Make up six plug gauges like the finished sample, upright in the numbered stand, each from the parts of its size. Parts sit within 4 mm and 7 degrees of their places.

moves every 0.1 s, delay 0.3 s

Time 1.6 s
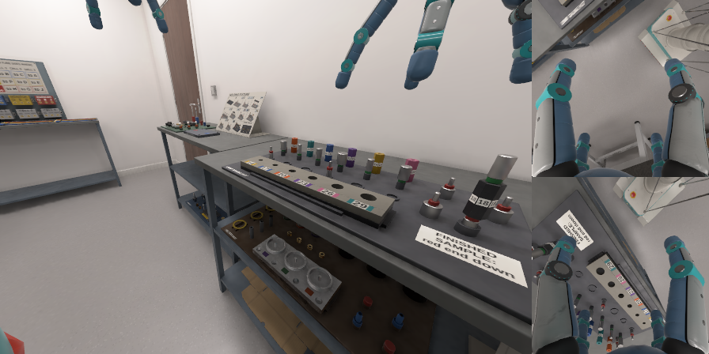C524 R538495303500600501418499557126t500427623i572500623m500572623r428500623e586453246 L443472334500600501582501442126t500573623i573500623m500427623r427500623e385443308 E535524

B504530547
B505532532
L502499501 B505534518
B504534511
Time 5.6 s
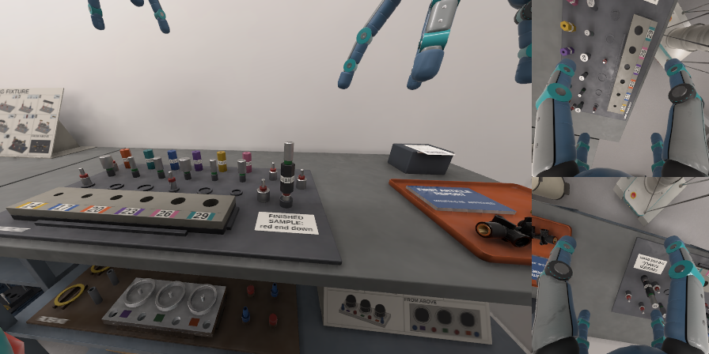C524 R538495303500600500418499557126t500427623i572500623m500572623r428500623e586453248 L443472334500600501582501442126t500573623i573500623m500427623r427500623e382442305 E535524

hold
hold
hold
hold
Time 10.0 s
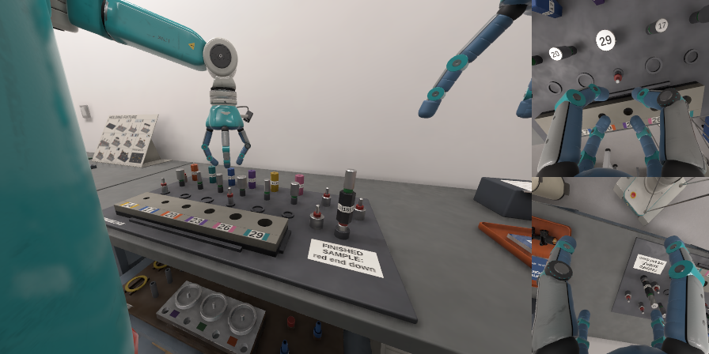C518 R557497290500600501435499576126t500427623i572500623m500572623r428500623e589456226 L475526358499600500598500521042t500528623i528500623m500472623r472500623e410451337 E550518

L500517504500489500500
L500510502
L500502500501498499500
hold
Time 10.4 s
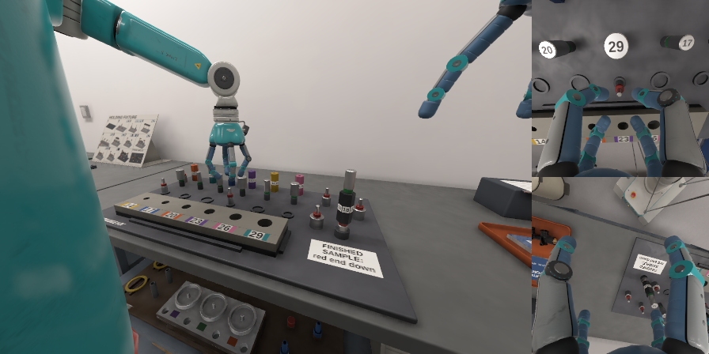C518 R557498290500600501435499576126t500427623i572500623m500572623r428500623e589456226 L475535360500600500592501538042t500528623i528500623m500472623r472500623e413452340 E550518

L499498499500500500500
hold
L499501500t500495500i496500500m500504500r504500500
L498515499t500488500i488500500m500512500r512500500
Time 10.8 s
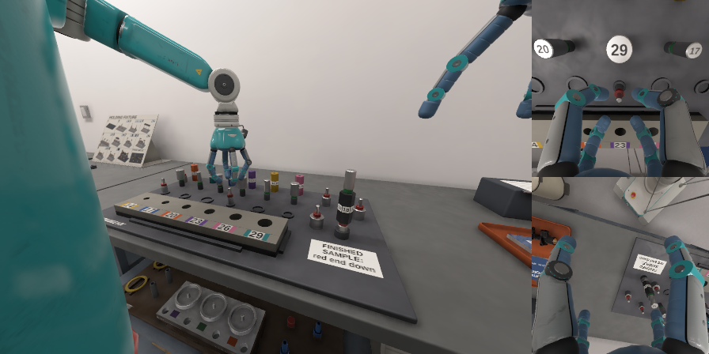C518 R557498290500600501435499576126t500427623i572500623m500572623r428500623e589456226 L476537361500600500591500542042t500528623i528500623m500472623r472500623e414453340 E550518

L497529498t500488500i488500500m500512500r512500500
L498530498t500487500i487500500m500513500r513500500
L499523499t500496499i494500498m500506498r506500498
L499511499500500500500t500488494i483500491m500517491r517500491
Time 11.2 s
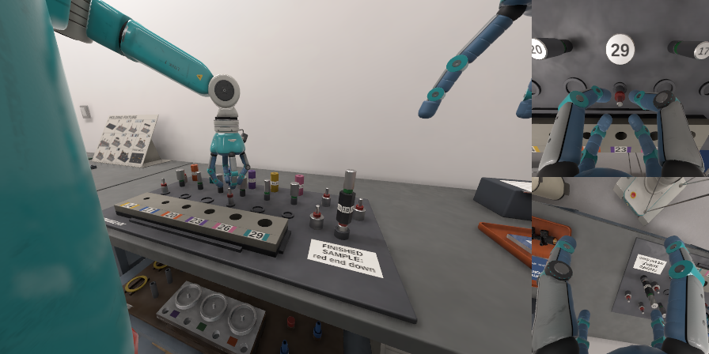C518 R557498290500600501435499576126t500427623i572500623m500572623r428500623e589456226 L475541361500600500591500541030t500521623i522500624m500478624r478500624e415453341 E550518

L499503499t500497498i495500498m500505498r505500498
Lt500491496i488500494m500512494r513500494
Lt500484491i478500486m500522486r523500486
Lt500478485i471500477m500530477r530500477
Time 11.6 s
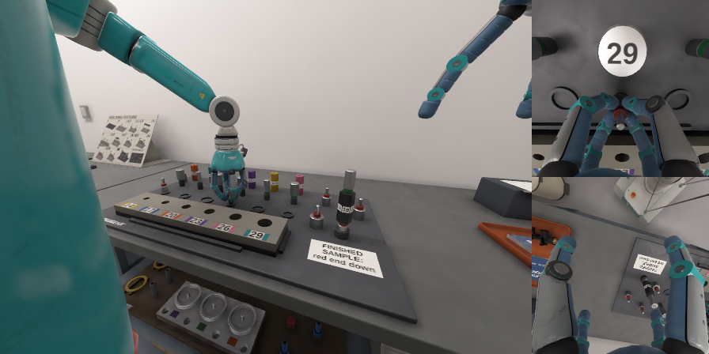C518 R557498290500600501435499576126t500427623i572500623m500572623r428500623e589456226 L475550360500600500591501541010t500512622i511500621m500488621r488500621e419455343 E550518

L499497499t500480487i473500480m500528480r528500480
L498489499t500481488i474500482m500526482r526500481
L494482499t500482489i475500483m500525483r525500482
L480480499t500483489i476500484m500524483r524500483
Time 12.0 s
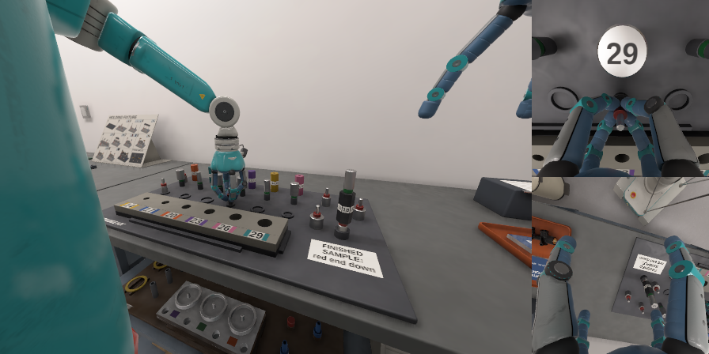C518 R557498290500600501435499576126t500427623i572500623m500572623r428500623e589456226 L475550360500600500591501541008t500510622i510500621m500489621r489500621e419455343 E550518

L464481498i477500484m500523484r524500484
L453484496t500484490i478500485m500523485r523500485
L448487496m500522485r522500485
L445490496t500485491i479500486m500522486
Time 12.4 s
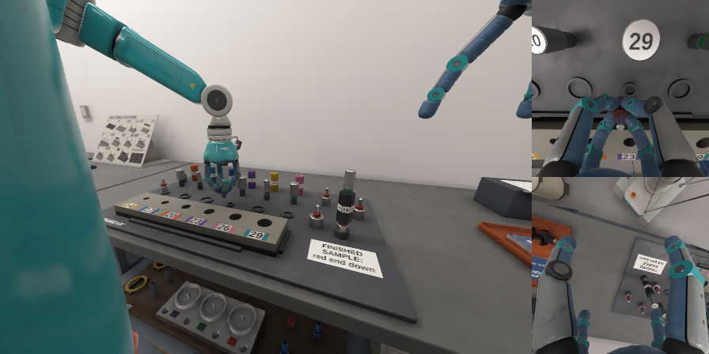C518 R557498290500600501435499576126t500427623i572500623m500572623r428500623e589456226 L469543360500600500591500541008t500510622i510500621m500489621r489500622e412454340 E550518

L445492496500500500500r522500486
L446494497500500499500
L447496497i480500487m500521487r521500486e472509459
L454501497m500520487e481505468
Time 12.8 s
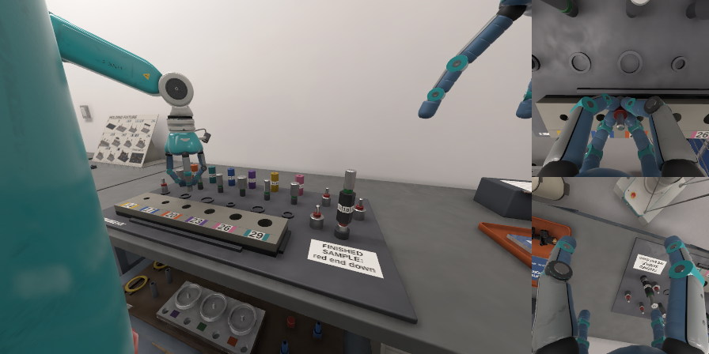C518 R557498290500600501435499576126t500427623i572500623m500572623r428500623e589456226 L446539358500600500591500541008t500510622i510500621m500489622r489500622e392458325 E550518

L464506497t500486491e491497480
L480505499r520500487e498493492
L494501500
hold
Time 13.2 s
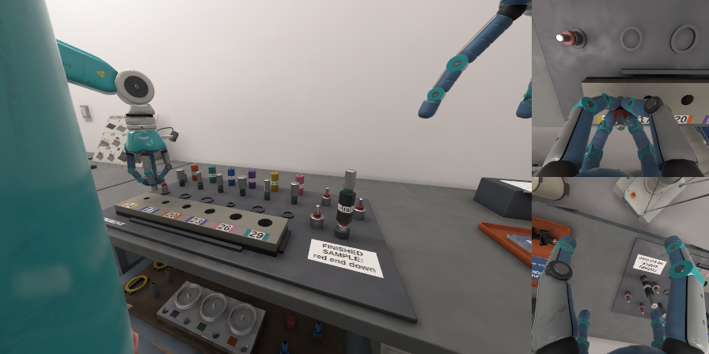C518 R557497290500600501435499576126t500427623i572500623m500572623r428500623e589456226 L425539357501600500591500541008t500510622i510500622m500489622r489500622e380461308 E550518

hold
hold
hold
hold
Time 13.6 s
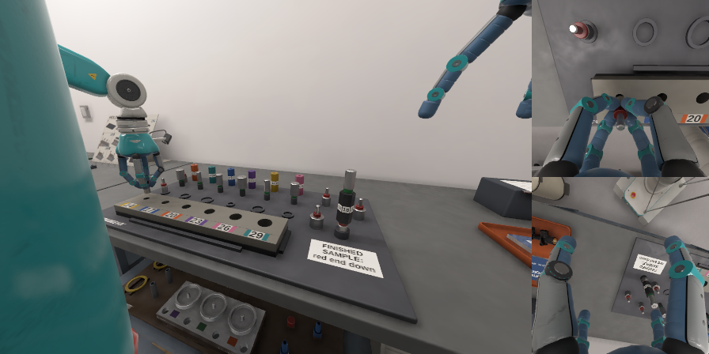C518 R557498290500600501435499576126t500427623i572500623m500572623r428500623e589456226 L422540357500600500591500541008t500510622i510500622m500489622r489500622e380459306 E550518

L499498499
hold
hold
L500498500
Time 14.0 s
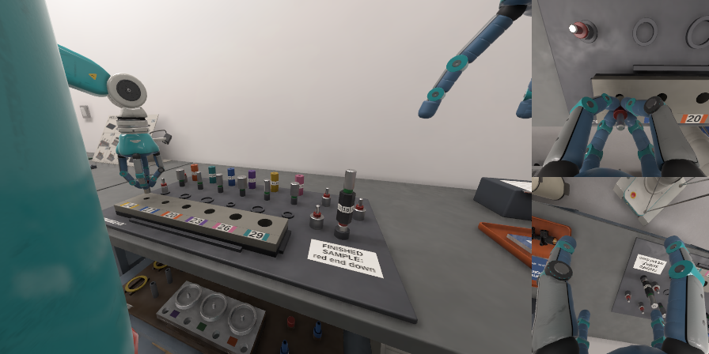C518 R557498290500600501435499576126t500427623i572500623m500572623r428500623e589456226 L422540357500600500591500541008t500510622i510500622m500489622r489500622e380459306 E550518

hold
L499500499
L498502497e501497500
L498503496e502493500
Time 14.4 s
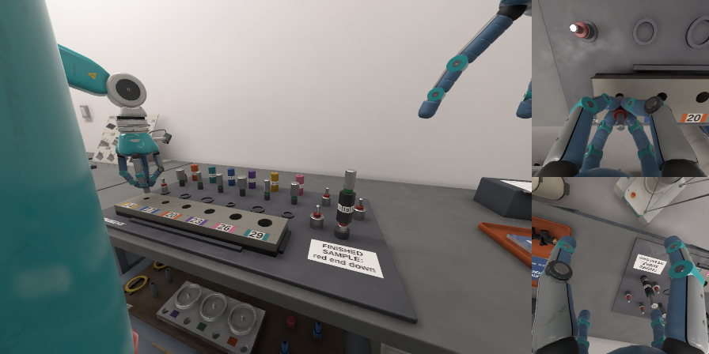C518 R557498290500600501435499576126t500427623i572500623m500572623r428500623e589456226 L422539357500600500591500541008t500510622i510500622m500489622r489500622e380459305 E550518

L499504498e503495503
L500504499e502496503
L500503500
L499502500
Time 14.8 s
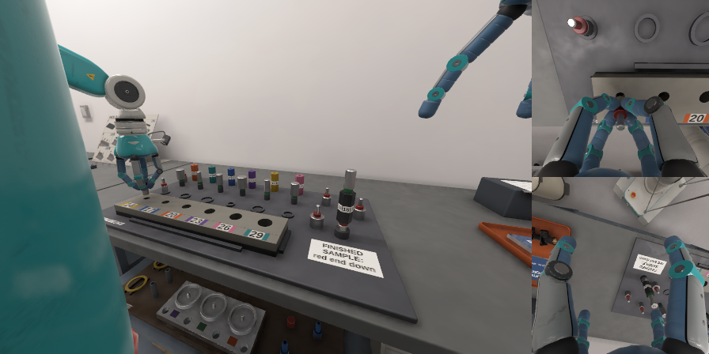C518 R557497290500600501435499576126t500427623i572500623m500572623r428500623e589456226 L421540356500600500591500541008t500510622i510500622m500489622r489500622e380457305 E550518

L500502500
L500503499
L499505499
L499506500
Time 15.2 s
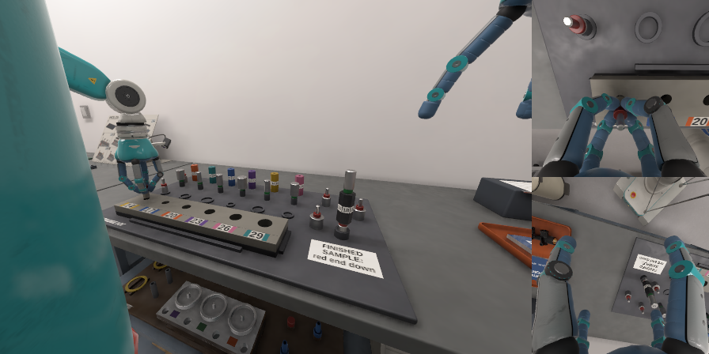C518 R557498290500600501435499576126t500427623i572500623m500572623r428500623e589456226 L421543356500600500591500541008t500510622i510500622m500489622r489500622e381457307 E550518

L500507500r521500486
L500505500
hold
hold
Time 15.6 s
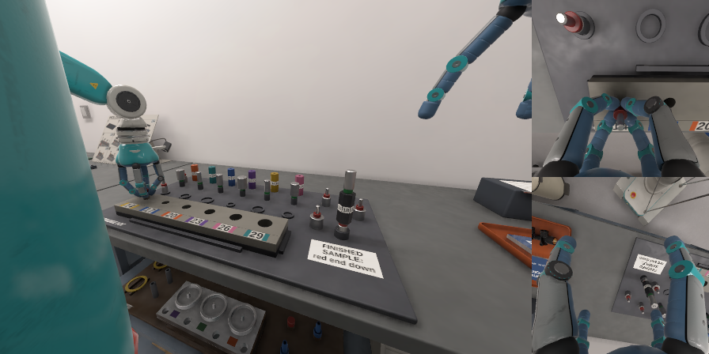C518 R557498290500600501435499576126t500427623i572500623m500572623r428500623e589456226 L421545356500600500591500541008t500510622i510500622m500489622r489500622e381457308 E550518

hold
hold
hold
hold
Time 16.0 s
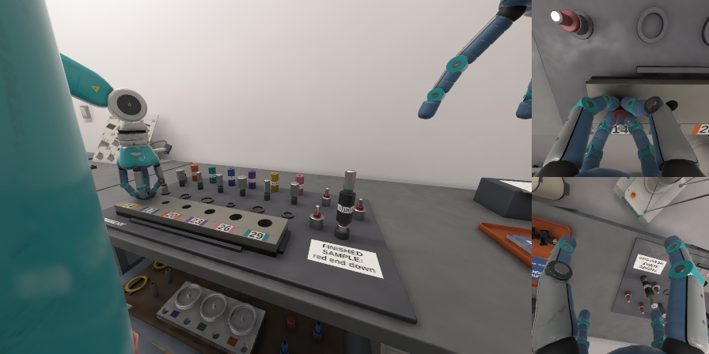C518 R557498290500600501435499576126t500427623i572500623m500572623r428500623e589456226 L421546356500600500591500541008t500510622i510500621m500489622r489500622e382456309 E550518

hold
hold
hold
hold
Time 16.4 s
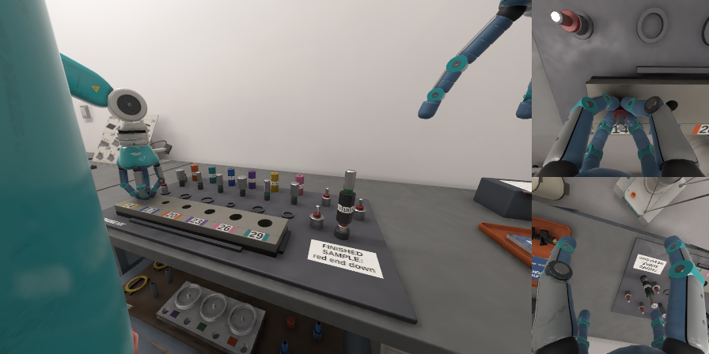C518 R557498290500600501435499576126t500427623i572500623m500572623r428500623e589456226 L421546356500600500591500541008t500510622i510500622m500489622r489500622e382456309 E550518

hold
hold
hold
hold
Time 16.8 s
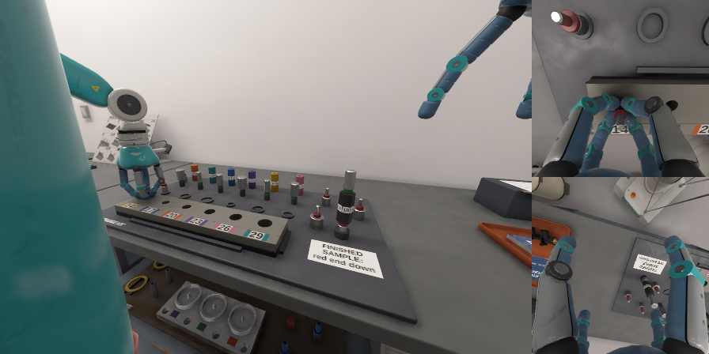C518 R557498290500600501435499576126t500427623i572500623m500572623r428500623e589456226 L421546356500600500591500541008t500510622i510500622m500489622r489500622e382456309 E550518

hold
hold
hold
hold
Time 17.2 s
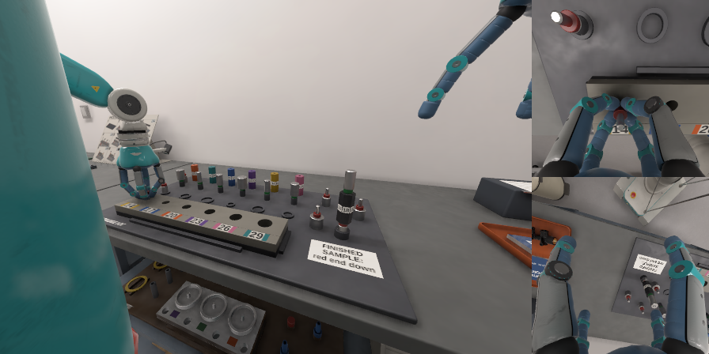C518 R557498290500600501435499576126t500427623i572500623m500572623r428500623e589456226 L421546356500600500591500541008t500510622i510500622m500489622r489500622e382456309 E550518

Lt500490494i486500492m500515491r516500491
Lt500497499i496500498m500505498r505500498
L500498500t500501500i501500500m500499500r499500500
Lt500502500i502500500m500498500r498500500
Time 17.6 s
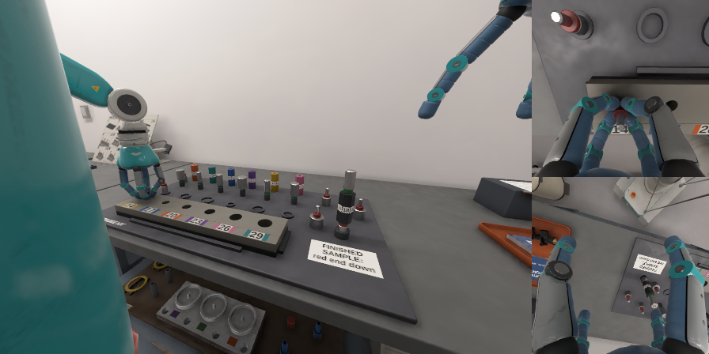C518 R557498290500600501435499576126t500427623i572500623m500572623r428500623e589456226 L421546356500600500591500541008t500510622i510500622m500489622r489500622e382456309 E550518

Lt500503500i503500500m500497500r497500500
Lt500504500i504500500m500496500r496500500
L499497499t500514500i514500500m500486500r486500500
L499494499t500514501i514500501m500486501r486500501
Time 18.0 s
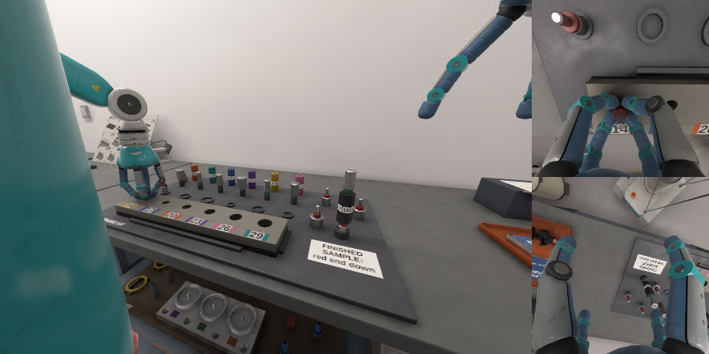C518 R557498290500600501435499576126t500427623i572500623m500572623r428500623e589456226 L422546356500600500591500541013t500513623i513500622m500487622r487500622e382456309 E550518

L500484499i512500501
L500473502t500505500
L499469513m500497500r497500500e498502497
L498474527
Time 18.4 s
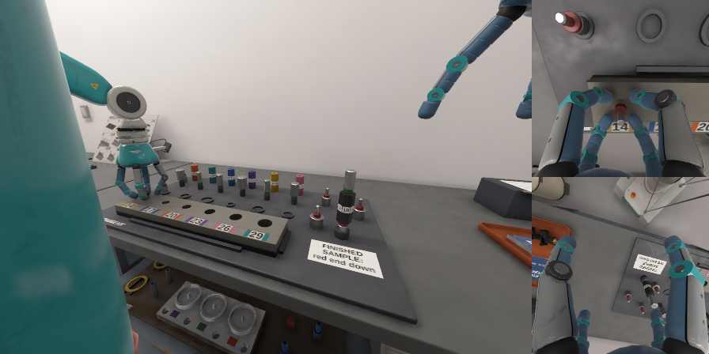C518 R557498290500600501435499576126t500427623i572500623m500572623r428500623e589456226 L421545356500600500591500541037t500526623i524500623m500475623r475500623e381456308 E550518

L497488541i501500500
L497501549
L497508546
L497509536501500500500
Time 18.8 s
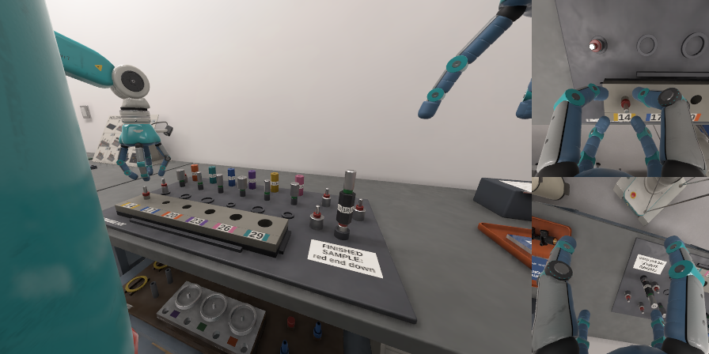C518 R557498290500600501435499576126t500427623i572500623m500572623r428500623e589456226 L421534364500600500591500541044t500529623i528500623m500471623r471500623e381457308 E550518

L498506519
hold
hold
L499498499
